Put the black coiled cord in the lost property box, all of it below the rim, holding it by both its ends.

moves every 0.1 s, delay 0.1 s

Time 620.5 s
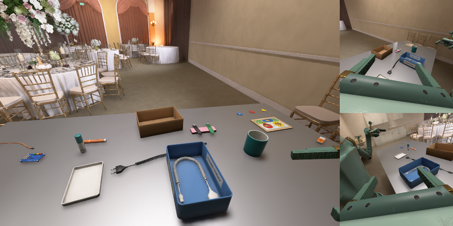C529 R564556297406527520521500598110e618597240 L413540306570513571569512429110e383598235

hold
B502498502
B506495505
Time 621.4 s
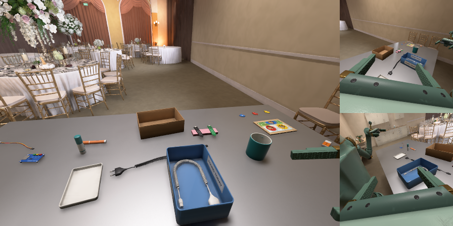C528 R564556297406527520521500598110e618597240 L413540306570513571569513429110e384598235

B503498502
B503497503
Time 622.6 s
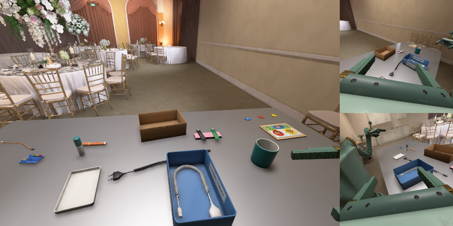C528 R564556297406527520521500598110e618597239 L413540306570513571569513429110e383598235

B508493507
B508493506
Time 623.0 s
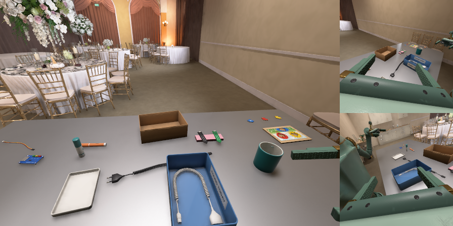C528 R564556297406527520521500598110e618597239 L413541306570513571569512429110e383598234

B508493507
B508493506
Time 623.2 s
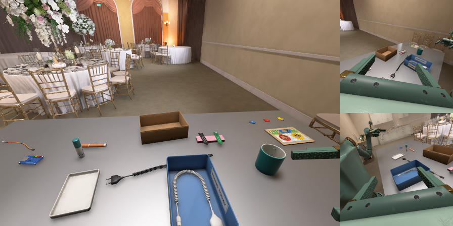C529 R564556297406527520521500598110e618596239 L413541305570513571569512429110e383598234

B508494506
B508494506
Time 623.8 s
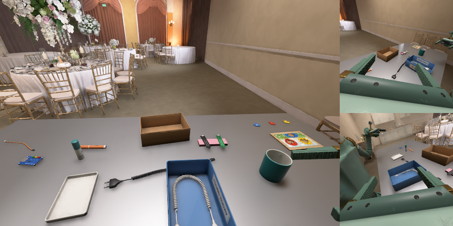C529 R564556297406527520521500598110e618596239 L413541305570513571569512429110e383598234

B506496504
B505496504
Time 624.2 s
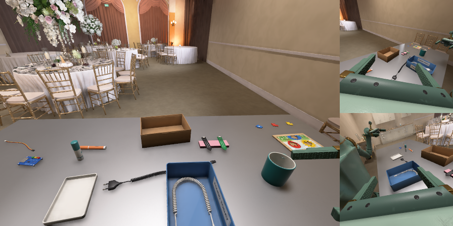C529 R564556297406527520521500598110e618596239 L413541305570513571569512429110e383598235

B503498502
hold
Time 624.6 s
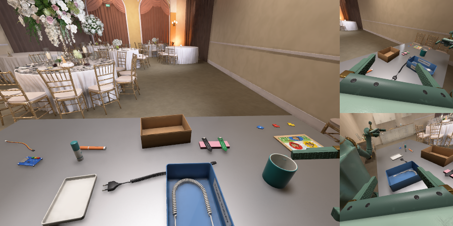C529 R564556297406527520521500598110e618596239 L413541305570513571569512429110e383598234

hold
hold
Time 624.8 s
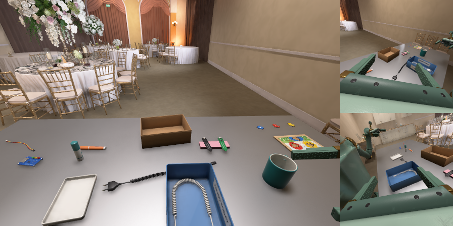C528 R564556297406527520521500598110e618597240 L413540306570513571569513429110e383598235

hold
hold
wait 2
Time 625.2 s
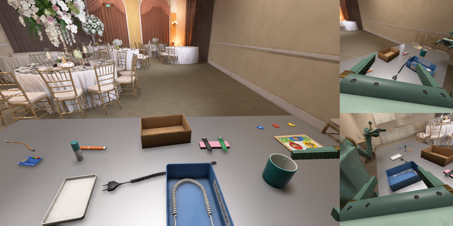C528 R564556297406527520521500598110e618597240 L413541306570513571569512429110e383598235

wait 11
R498507510500500497495 L505509504499503502496
R495516522499499494486 L510520510497506504489
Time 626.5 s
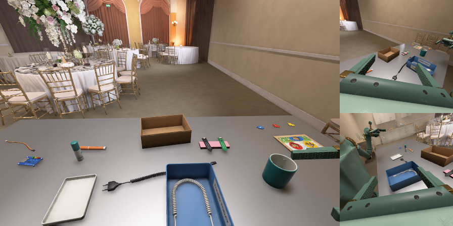C528 R564557298406527520521500598110e618597240 L413541306570514570569513429110e383598235

R493523533498499492500 L515529515496508506500
R492528540498499490490 L517535518495509507494
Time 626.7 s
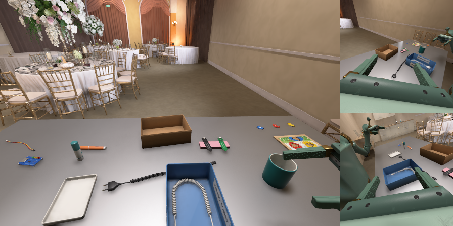C528 R562561304407532518519500598096e620594242 L416546309573518566565513425099e383598234

R491530542499499489500e506483527 L518537518494510507500
R492530543499499489491e502485530 L518538518494510507493
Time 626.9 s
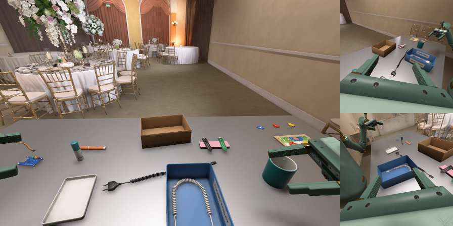C528 R561565310409537517518500598086e622590246 L419552312575523562560513421093e383597234

R492530543499500489500e498487532 L519538518494510508500
R492530543499500489492e494489534 L519538519494511508494e497494514
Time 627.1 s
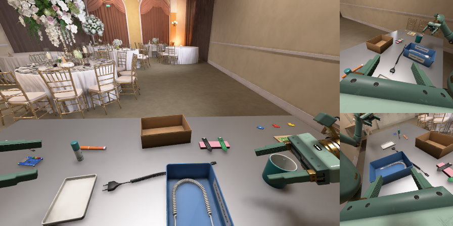C529 R559574321413546515517500599077e622587253 L424563317579531553552512415086e382596235

R491530543499500488500e490490536 L518538519495511508500
R491531543498499488492e486492537 L518539518495510508494
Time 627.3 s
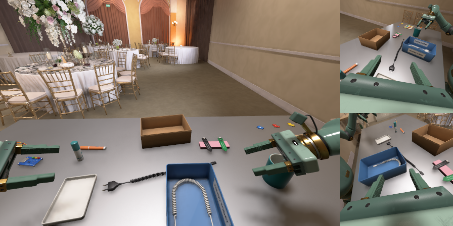C528 R557580331416553514516499599069e621585260 L428571321581538544544511411080e381595238

R491531541498499488500e482493536 L519539517494510508500
R490531540499500488496 L520540517494511508497
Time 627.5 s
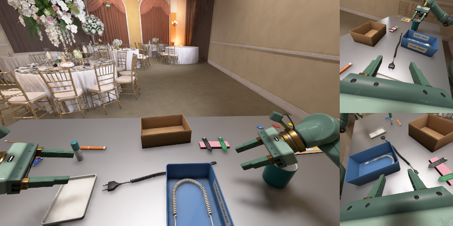C529 R555585337420559512515500599061e618583268 L431578324582543538538510408074e381594242

R488533538499500488500 L521542516494511509500
R486534534499499488500 L521543514494511509500
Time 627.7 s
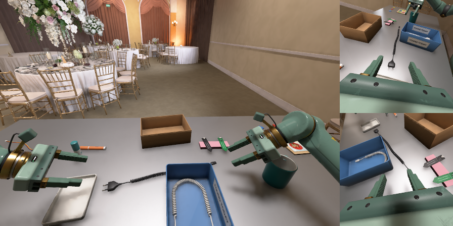C529 R552594348426567510514500599057e614581275 L436589328582551527527507404071e382592247

R486532527499499488500 L520540511495510508500
R487527520500499490500 L518535508496509507500e513502521
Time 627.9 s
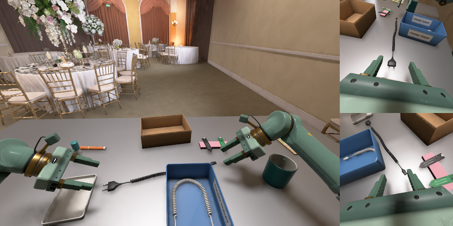C529 R549601355432573508512501599057e608580282 L441598331580557518519504402071e383591253

R489521514500500492500 L514527505497507505500e513503517
R492516510500500494500 L510519504497505504500
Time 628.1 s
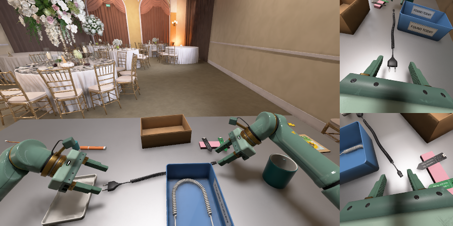C529 R547606358436576507512500599057e604579286 L444604332579560512514502401071e386591258

R496508505 L505510502
R499502501500500499500
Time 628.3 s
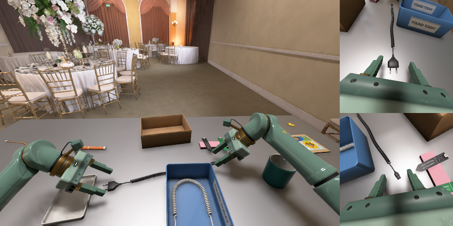C529 R545610360440579507511500599057e601579289 L446610333578563507509500400071e388592261

hold
hold
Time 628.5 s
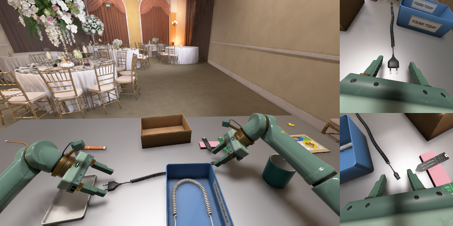C529 R545610361440580507511500599057e600579289 L446610333578563507509500400071e388592261

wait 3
L500498499
hold
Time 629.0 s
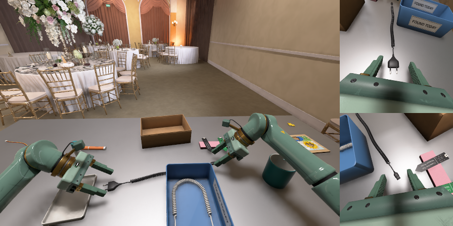C529 R545610361440580507512500599057e600579289 L446610333577563507509500400071e388592261

hold
hold
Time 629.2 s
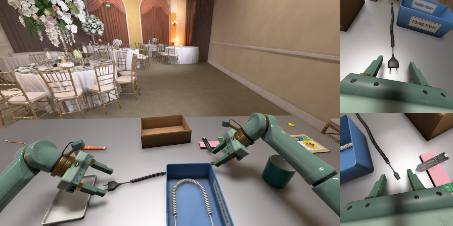C529 R545610360440580507512500599057e600579289 L446609333577563507509500400071e388592261

R497501500500500500488 L502501501500500500493
R492505499 L505505503
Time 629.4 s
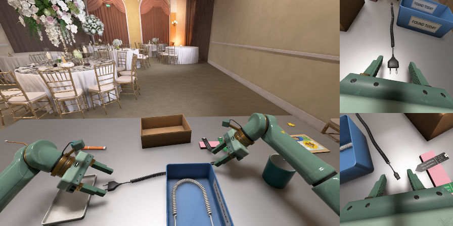C529 R545610361440580507512500599054e600579289 L446609333577563507510500400071e388592261

R491508499 L506508503
R493510499 L504509502
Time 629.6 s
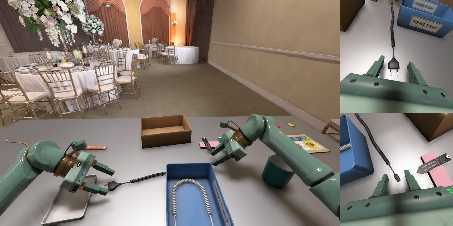C529 R543612360440580507512500599045e600580290 L447611334578563507509500400064e389592262

R496510499 L502507501
R498509499 L501506500
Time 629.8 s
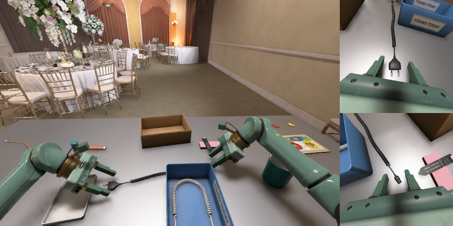C529 R542614360440580507512500599045e599581289 L448613334577563507509500400064e390593262

R500506499501500499497 L501505500
R500504499 L501503500
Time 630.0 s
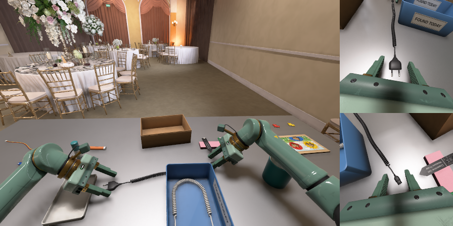C529 R541616360440580507512500599045e598582289 L448614335577563507509500400064e390593262

R500503500500501500460 L500501500500500501460
R500502500500500500460 L500501500500500501460
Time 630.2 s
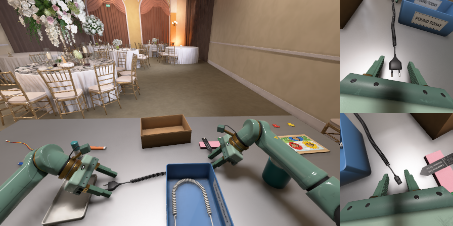C528 R541616360440580507512500599028e598582289 L448615335577563507509500400064e390593262

R501502501500500500486 L500501501500500500460
L500500500500500500465
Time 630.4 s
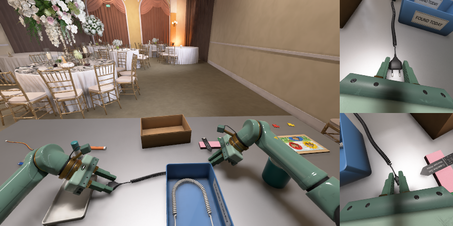C528 R541616360440580507512499599013e598582289 L448615335577563507509500400035e390593262

L500500499500500500500
L501501500
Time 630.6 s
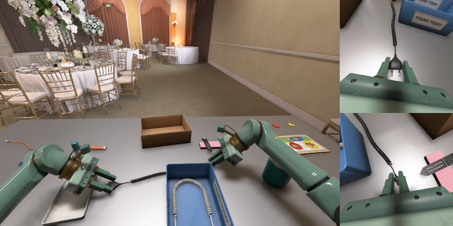C528 R541616360440580508512500599013e598582289 L448615335577563507509500400035e390593262

L501501500
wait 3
R498493501500501500500 L502492502500499500500
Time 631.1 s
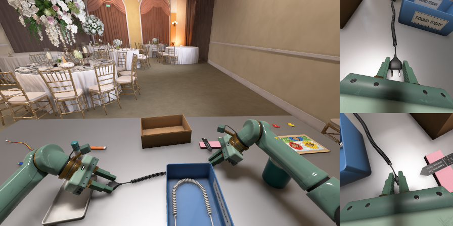C528 R541616360440580508512499599013e598582289 L448615335577563507509500400035e390593262

R496482501500503500500 L505482504500497500500
R493470502500504501500 L507470506500494500500
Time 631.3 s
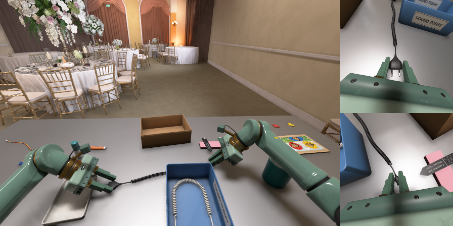C529 R541615360440580508512500599013e598582289 L449614335577563508510500400034e390593262

R491462503501506502500 L508463508500492500500
R488457505501508503500 L510457513500489500500
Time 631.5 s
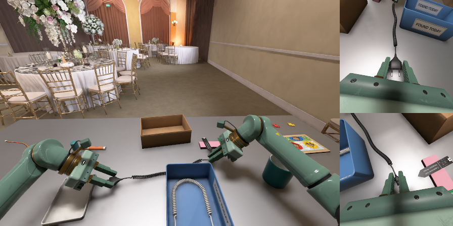C529 R540609361440580510516500599013e599580290 L450608336577563511514500401034e390592263

R486454508502510504500 L512455516500486500500e508494516
R485452510502511504500 L512454519500484500500e510493519
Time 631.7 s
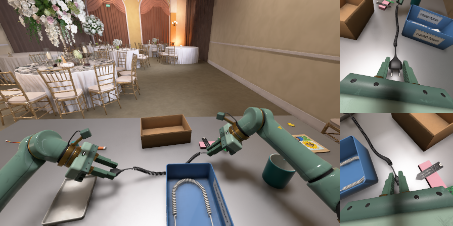C529 R537600362440578514521499598013e599578291 L452599339576563516522500402034e391590266

R485453511502512504500 L512454520500483500500e510489522
R485453513502512504500 L512454522500482500500e511485524
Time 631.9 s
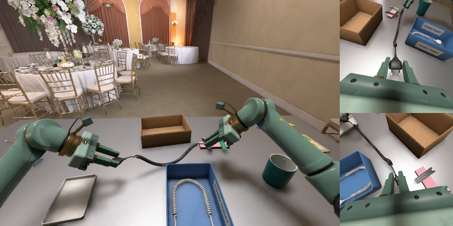C529 R534590364439577520529499596013e598575293 L455589343573564525533500405034e393588270

R485455515502512504500 L512456524501482500500e514482526
R485459519503513504500 L512459529501482500500e516480527
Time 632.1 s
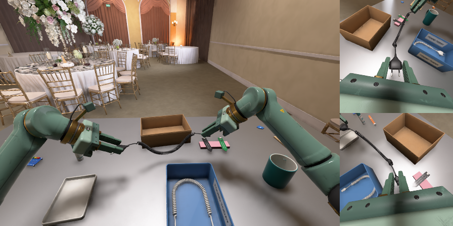C529 R531580367439575526538499593013e595572296 L457579348569564534545499411034e395585276

R486465525503513504500 L512465534500482500500e519478528
R487474533502512504500 L511474541500483500500
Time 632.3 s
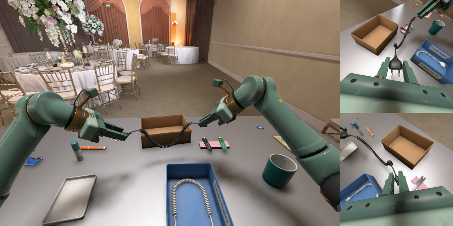C528 R528572371440573533546498589013e592568299 L460571354564564543556500417034e398581282

R487481539502512503500 L510483547500484501500e519474524
R488489543503511503500 L508490550501485501500e515470521
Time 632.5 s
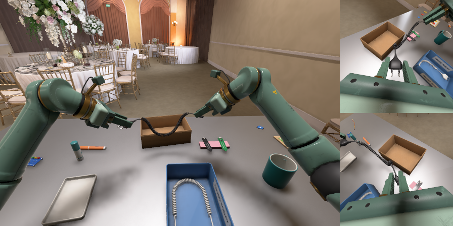C529 R525566378441571539554499584013e587564303 L462565363558564550566499425034e403575288

R489493544503511503500 L507493551501485500500e516469519
R491495542503510503500 L506496547501487500500e520474517
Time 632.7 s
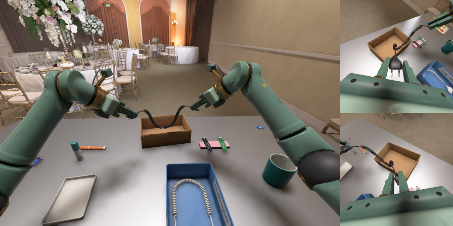C529 R522563387443569544561499580013e580561306 L464562374552565556574500432034e407569292

R493495538503509502500 L505497542501488500500e521476515
R494496531502507501500 L504498534501490500500e518478512
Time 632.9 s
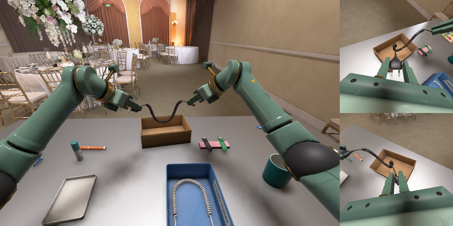C529 R520562396444567549566500575013e573556308 L465561384546564561580499440034e411563296

R495497524502506501500 L503498527501492500500e516481509
R497498517502504501500 L501499519501495501500
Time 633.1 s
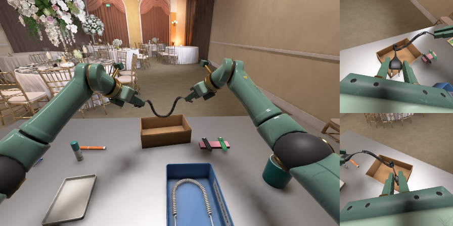C529 R519562402446566552569500572013e566551309 L466561390543564564583499445034e415557299

R499499511501503500500 L501500512501497501500
R500500505 L500501506500498500500
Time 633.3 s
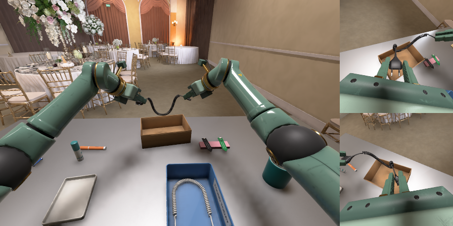C529 R517561407447565555572500569013e562547310 L467561397539564566586500450034e418554300

hold
hold
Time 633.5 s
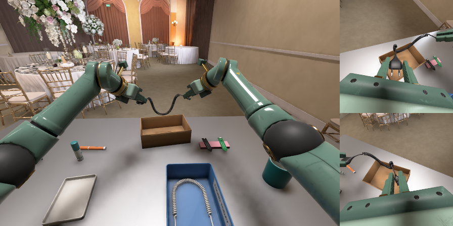C529 R517561409448565556573500568013e560545310 L467561398538564567587500451034e420554301

hold
hold
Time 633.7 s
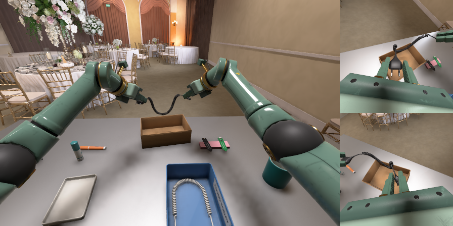C529 R517561409448565556573500568013e560546310 L467561398538564567587500451034e420554301

hold
R500499499
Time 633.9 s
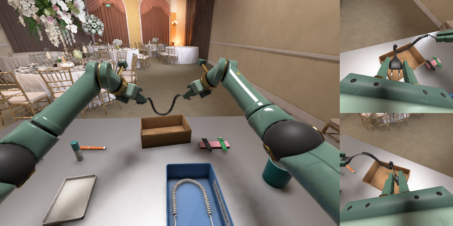C529 R517561409448565556573500568013e560546310 L467561398538564567587500451034e420554301

hold
hold
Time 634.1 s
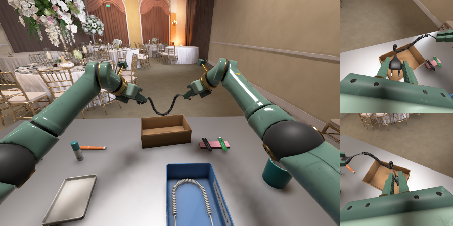C529 R517561409448565556573500568013e560546310 L467561398538564567587500451034e420554301

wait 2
R500502499e505502501 L500502500
R500510500e511509503 L500510500e493503502
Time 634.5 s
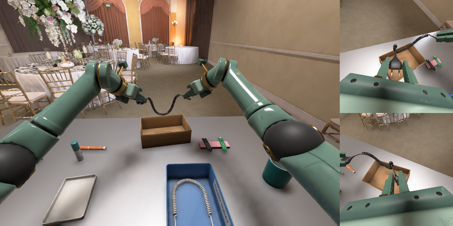C529 R517561409448565556573500568013e560546310 L467561398538564567587500451034e420554301

R501520501499500501500e515518505 L501520501e487508503
R500527501e517525506 L500527501499500500500e486515504
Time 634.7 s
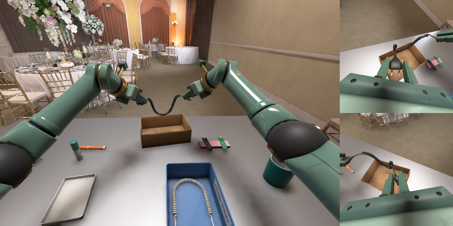C528 R517562408449565556573499568013e562546310 L467562398537564567587500451034e419553301

R500526501e518526506 L500526500e488518505
R500522499e517524506 L500522499e489519505
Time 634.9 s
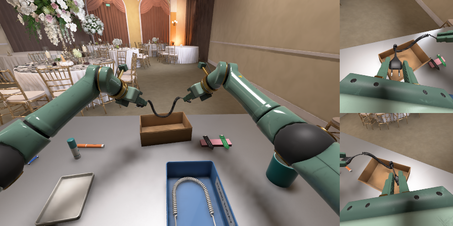C529 R518564406448565555573501568013e566546308 L467564396537565566587499452034e416551299

R500518498e515522506 L500518498e490518505
R500517498e515520506 L499517498e490517505
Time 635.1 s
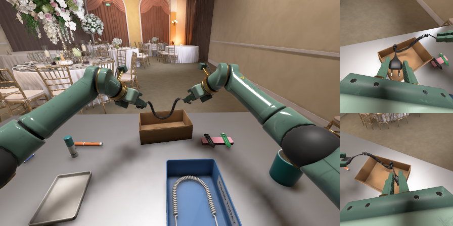C529 R518564404448565555573500568013e570546308 L467564393537565566587499451034e414551298

R500517498e515519506 L500516499e490516505
R500511498e515515506 L500512498501500500500e490513505
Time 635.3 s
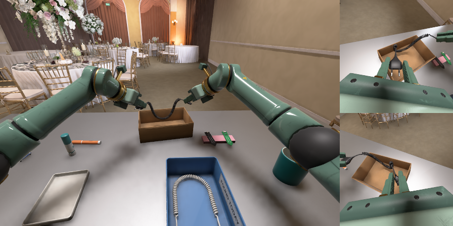C529 R518564401448565555573500568013e573546307 L467563391537565566587499451034e412550296

R500502498501500500500e511506504 L500503497e492505504
hold
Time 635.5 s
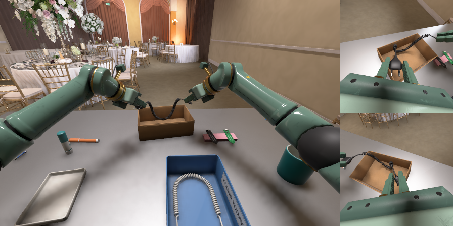C529 R518562399448565556573500568013e576545305 L467561388537564567587500452034e409548295

L500496498
hold
